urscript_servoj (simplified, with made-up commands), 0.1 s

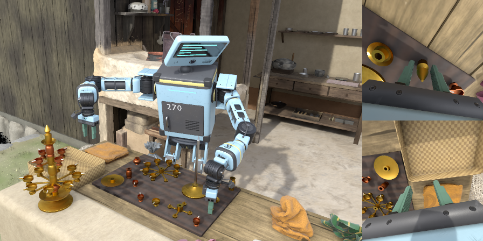R joints 104 76 -88 106 89 -89 -138, 429 -440 237, 0 0 -100, -20 -98 0, 50. L joints 83 30 -79 56 72 -77 -61, 593 284 42, -1 1 -100, 100 3 -1, 39. Torso joints 469. Base. Camera 1765 412 900, -91 -23 -34, -26 96 5
right: servoj([1.8217, 1.3347, -1.5291, 1.8576, 1.5509, -1.5478, -2.4159])
right: rq_move(138)
left: servoj([1.4460, 0.5154, -1.3813, 0.9835, 1.2638, -1.3375, -1.0721])
left: rq_move(164)
set_torso([0.469])
set_base([0.000, 0.000, 0.0000])

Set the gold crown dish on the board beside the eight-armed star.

left: servoj([1.4918, 0.5565, -1.3910, 1.0696, 1.2432, -1.4051, -1.0941])
set_base([0.000, 0.000, -0.0002])
